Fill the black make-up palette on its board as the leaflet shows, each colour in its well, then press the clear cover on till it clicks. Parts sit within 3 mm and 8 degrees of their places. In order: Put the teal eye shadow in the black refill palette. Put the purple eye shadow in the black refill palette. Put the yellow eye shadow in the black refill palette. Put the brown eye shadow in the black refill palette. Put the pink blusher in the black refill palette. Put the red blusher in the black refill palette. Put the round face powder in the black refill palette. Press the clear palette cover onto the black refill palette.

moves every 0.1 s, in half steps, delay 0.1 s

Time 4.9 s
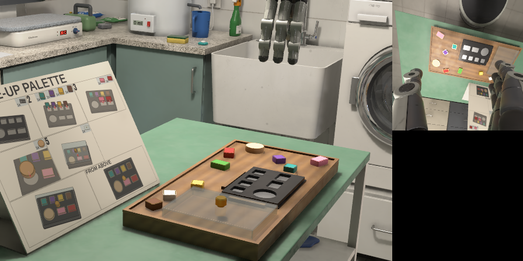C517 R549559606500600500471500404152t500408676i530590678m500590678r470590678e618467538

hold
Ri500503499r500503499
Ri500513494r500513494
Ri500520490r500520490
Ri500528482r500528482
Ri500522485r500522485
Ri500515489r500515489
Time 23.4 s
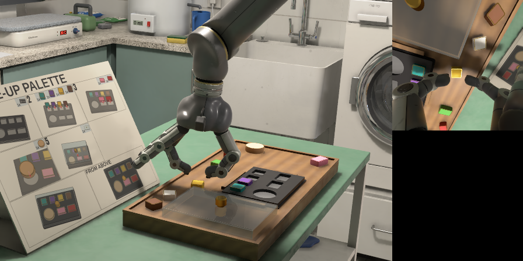C517 R504623577493600501402493516029t500473658i530625657m500525660r470625657e574492534

R500522500
R500518500
R500510500
hold
R500500500
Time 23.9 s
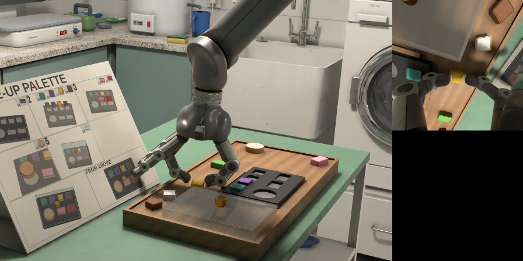C517 R504628577493600501402493516029t500473658i530625657m500525660r470625657e572494535

hold
Rt500504500m500496500
Rt500505500m500495500
Rt500505500m500495500
Rt500504500m500495500
Rt500503500m500495500
Rt500503500m500495500
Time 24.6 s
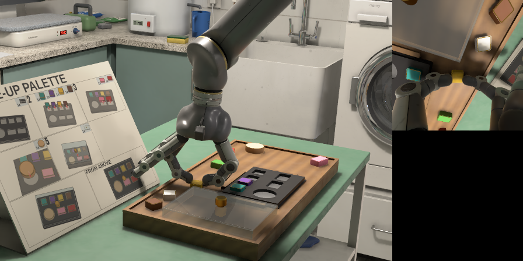C517 R504628577493600501402493516019t500478658i530625657m500519660r470625657e572494535

Rt500500499i500499501m500497498r500498502
Ri500495504r500495504
Ri500494505r500494505
R500498500i500494505r500494505
R500494500i500493506r500493506
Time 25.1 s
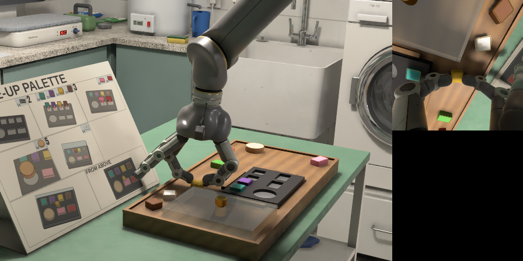C517 R504628577493600501402493516018t500477658i530620661m500519660r470620661e572494535

R500484500t500502499i500493505m500497499r500493505
R506474503i500496503r500496503
R527466511500504500500i500499500r500500499
R549462520500510500500i500498501r500498501
R567470527500518500500
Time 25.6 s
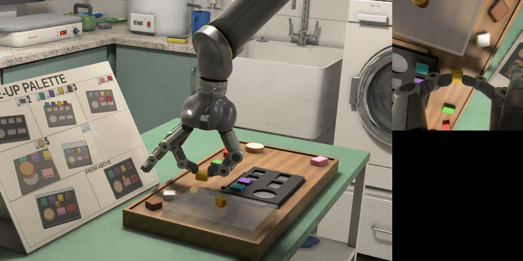C517 R508622578493600501402493519018t500477658i530614666m500518660r470614665e575491535

R578486533499522499500
R580500535499522499500
R575506533500522497500
R563510526500522497500
R548516518499516499500
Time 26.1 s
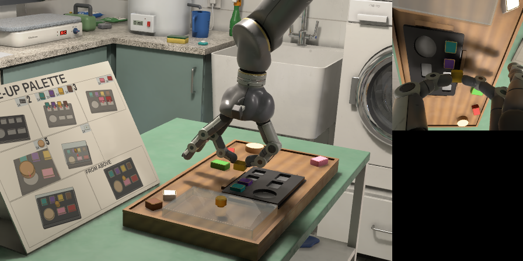C517 R527619586494600502407493536018t500477658i530611667m500518660r470612667e585482536

R528518512499510499500
R511516506
R503510500
R501506499501500499500
hold
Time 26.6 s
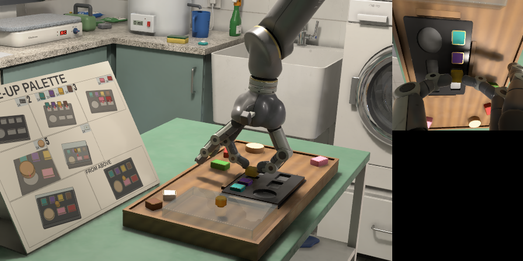C517 R534623589495600502411494544018t500477658i530611667m500518660r470611667e586483538

hold
hold
R500502500
R500506500
R500508500
R499510501
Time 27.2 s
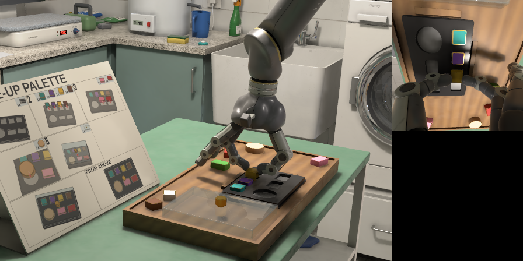C517 R534625589495600503411494544018t500477658i530611667m500518660r470611667e585483538

R500510500
R500508500
R500506500
hold
hold
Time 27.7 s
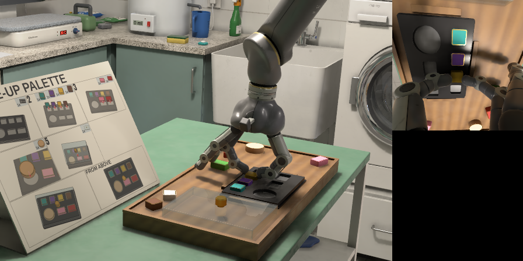C517 R534627589495600503411494544018t500477658i530611667m500518660r470611667e584485539

hold
Rt500501500m500499500
R500502500t500499500m500499500
R500500500t500498500m500502500e496500496
R500496500t500497500m500503500e499498493
R497482497500498500500t500495500i500503498m500507500r500503498e506490492
R492468491500494500500t500497500i500508494r500508494e512484486
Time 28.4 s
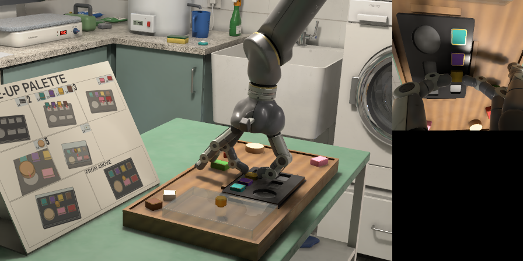C517 R534627589495600503411494544020t500476658i530611667m500519660r470611667e583485539

R468462475500486500500i500510492m500504500r500510492e505486479
R442466456500474500500i500509493r500509493e495494474
R425480441499462499500i500506495r500506495e482504478
R421492437499452499500i500504497r500504497
R418498434500446497500
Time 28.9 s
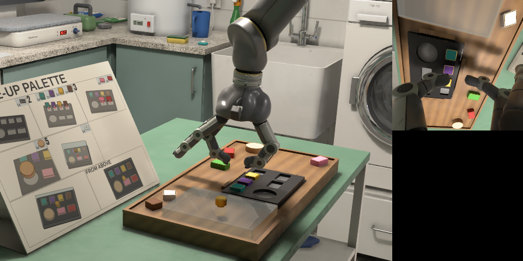C517 R523618580495600502404494526029t500472658i530622659m500525660r470622659e583482533

R418498437500442497500
R417500435500440500500
R418500437500440500500
R420502435500442500500
R423506438500448500500
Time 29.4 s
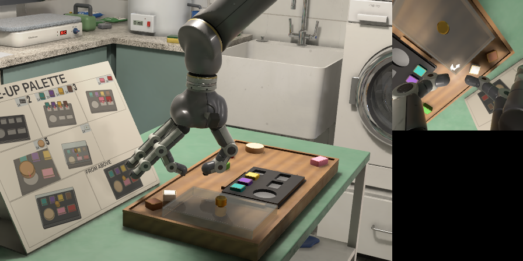C517 R500618562497600499405497470029t500472658i530624657m500525660r470625657e575489531

R434512447500456500500
R447516459500464500500
R465518475500476500500
R483516488501486501500
R494510497
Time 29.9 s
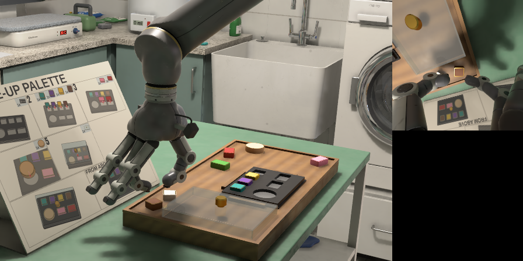C517 R484621549499600498423498436029t500472658i530624657m500525660r470625657e566499529

R499504499
hold
hold
hold
R501512501
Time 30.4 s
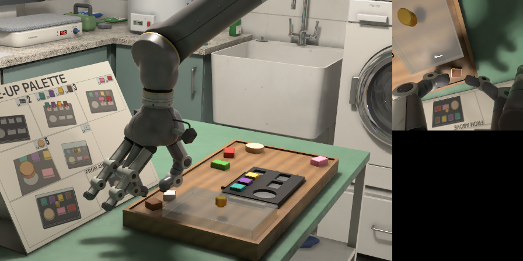C517 R483623549498600499425497434029t500472658i530624657m500525660r470625657e565500529

R501522501
R500524500
R500518500
R500510500
hold
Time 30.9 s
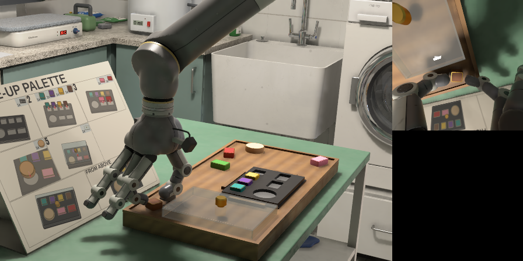C517 R483628549498600499425497434029t500472658i530624657m500525660r470625657e563503529

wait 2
Rt500505500m500495500
hold
Rt500505500m500495500
Rt500504500m500495500
Rm500495500
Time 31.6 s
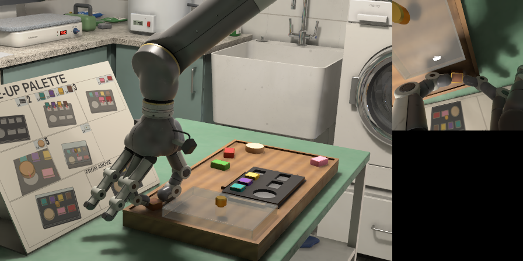C517 R483628549498600499425497434021t500476658i530624657m500521660r470625657e563503529

Rt500499500m500495500
Rt500500498i500498501m500497498r500499501
Ri500496504r500496504
R500500500t500503498i500493506m500497498r500494505
R500496500i500492506
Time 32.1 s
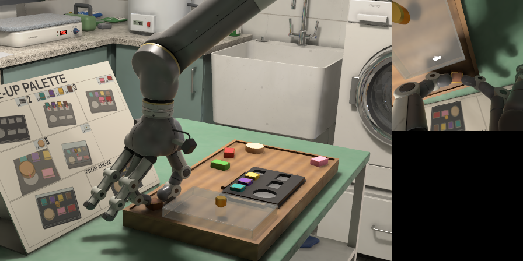C517 R483628549498600499425497434018t500476658i530622659m500518660r470624658e563503529

R501488501i500494505r500497503
R504476502i500495503
R519466515500506500500t500503500i500495503r500501499
R540462537500514500500i500497502
R559468554499524499500i500498502r500499501
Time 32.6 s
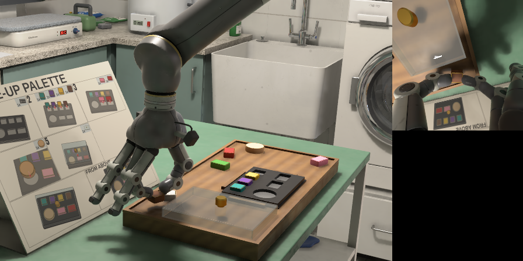C517 R485623550498600499424497435018t500477658i530613666m500518660r470617664e566499529

R573482566499534499500r500498502
R577492567499542501500
R577498567500548500500i500499500r500500499
R577500567499554499500i500501499r500501499
R574500567500556500500i500501499r500501499
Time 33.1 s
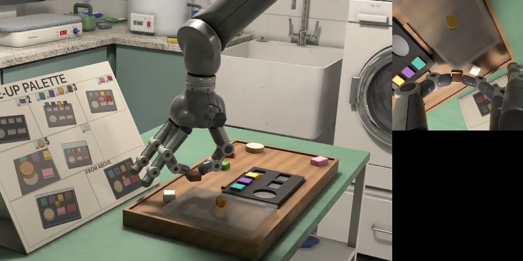C517 R504618567497600499406496465018t500477659i530611668m500518660r470615666e577489534

R576498569500556500500i500499500r500496503
R579500566500556500500
R576502566500554500500
R574504567500548500500
R568508560500540500500
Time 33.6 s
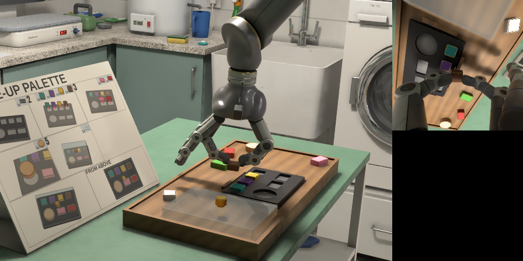C517 R525619586496600501402496519018t500477659i530609668m500518660r470612667e584484538

R557512548501532499500
R539516535501522499500e500506508
R521518519500510500500e496510507
R510516507
R504508502501500499500
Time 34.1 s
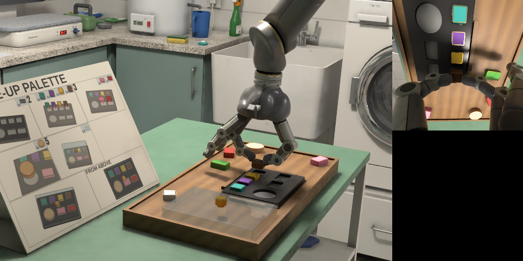C517 R538622598496600502410496544018t500477659i530610668m500518660r470611668e586484542

hold
R499500499500500500500
hold
hold
hold
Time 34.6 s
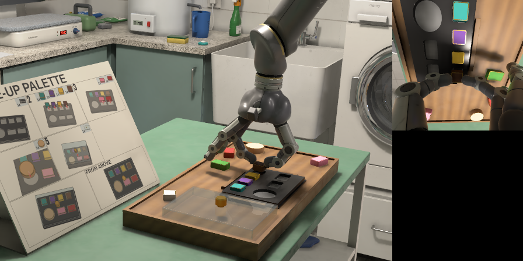C517 R539623598496600502410496544018t500477659i530610668m500518660r470611668e586485542

R500502500
R500506500
R500510500
R500510500
R500508500
R500508500
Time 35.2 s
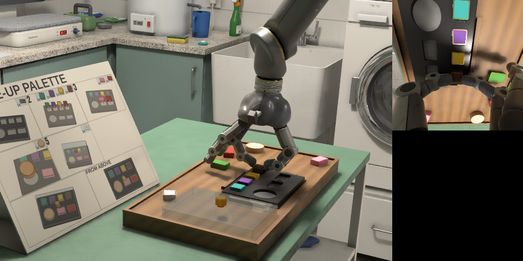C517 R539625598496600502410496544018t500477659i530610668m500518660r470611668e585486543

R500506500
hold
hold
R500502500m500498499
Rt500501500m500499500
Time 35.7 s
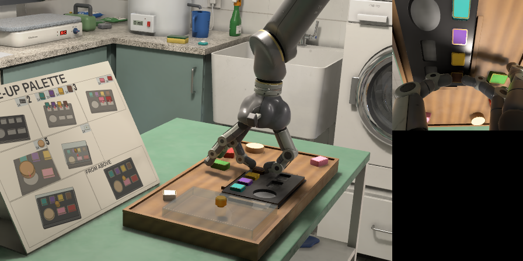C517 R539627598496600502410496544018t500477659i530610668m500518660r470611668e585486544

Rt500499500m500501500
R500496500t500497500m500502500
R500484500t500496500m500504500
R507472504t500495500i500505497m500506500r500504497
R528464518500504500500t500497500i500510494r500509493
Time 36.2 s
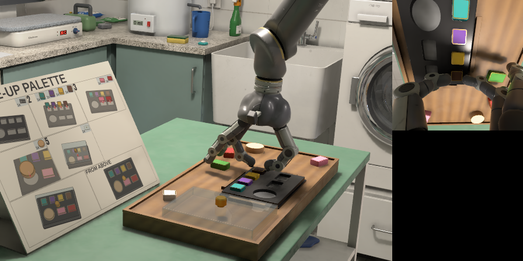C517 R539624598496600502410496544023t500474659i530610668m500521661r470611668e585486543

R551466534500510500500i500510493r500510492
R568476546500516503500i500509493r500509493
R576488552500520503500i500505496r500506495
R579496552500522500500i500503497
R579500552500524500500t500501500i500504496r500501499
